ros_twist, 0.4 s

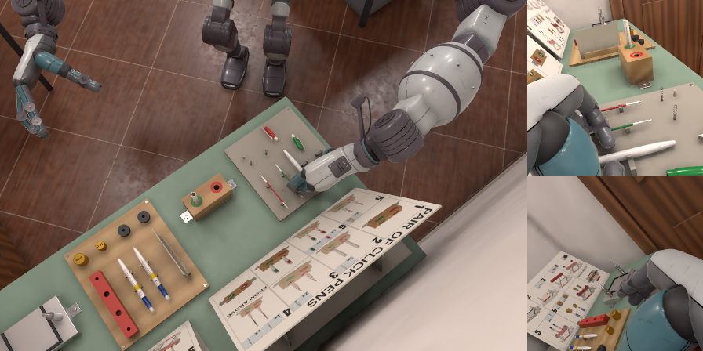R 761 -260 962, 53 81 -26, 84 -55 1, 119, tips 21 -14 152, 30 130 154, 6 130 155. L 767 258 809, -15 -36 -92, -79 61 -11, 7, tips 24 -38 133, 26 -78 135, 9 -54 92. Base. Camera 1156 226 1838, -34 -5 -94, -17 99 0

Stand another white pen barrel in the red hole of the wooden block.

right_twist: {linear: {x: 0.000, y: 0.000, z: 0.000}, angular: {x: 0.00, y: 0.00, z: 0.00}}
right_gripper: {position: 0.119}
right_thumb: {thumb_x: 0.000, thumb_y: 0.000, thumb_z: 0.000}
right_index: {index_x: 0.000, index_y: 0.000, index_z: 0.000}
right_middle: {middle_x: 0.000, middle_y: 0.000, middle_z: 0.000}
left_twist: {linear: {x: 0.000, y: 0.000, z: 0.000}, angular: {x: 0.00, y: 0.00, z: 0.00}}
left_gripper: {position: 0.003}
left_thumb: {thumb_x: 0.000, thumb_y: -0.004, thumb_z: 0.001}
left_index: {index_x: 0.000, index_y: 0.005, index_z: 0.002}
left_middle: {middle_x: 0.000, middle_y: 0.003, middle_z: -0.004}
cmd_vel: {linear: {x: 0.000, y: 0.000}, angular: {z: 0.000}}
